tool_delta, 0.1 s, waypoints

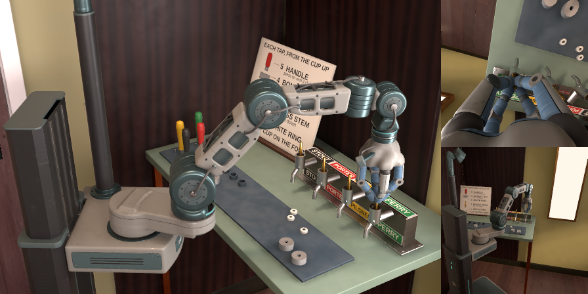R 380 848 1346, 0 100 0, -1 0 100, 4, tips 0 -10 158, 11 0 158, 0 14 158, -12 0 157. Base. Camera 1011, -1 46 89, 100 2 0

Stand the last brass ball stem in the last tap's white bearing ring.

R499500501500500500513t500490499i508500499m500507499r492500500 B500500500
